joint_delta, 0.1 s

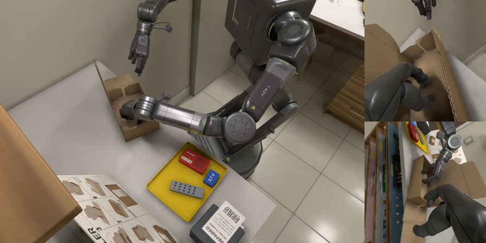R joints 53 49 -59 114 64 -53 -26, 471 -123 935, 39 -1 -92, 24 97 8, 61, tips 16 7 125, 20 91 128, 5 75 122, -10 40 66, -22 39 60. L joints 56 30 -60 76 80 -56 -38, 545 89 849, 6 -5 -100, -36 93 -7, 22, tips 15 -28 124, 24 -66 126, 6 -65 125, -10 -40 66, -21 -39 59. Torso joints 320. Base. Camera 572 712 1664, -20 -55 -81, -94 33 1

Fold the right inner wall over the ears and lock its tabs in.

R501499500498501500499535t499481498i504515496m501527502r500500500l500500500 L489498500491504510487499t501499500i500500500m500500500r500500500l501500500 B500500500
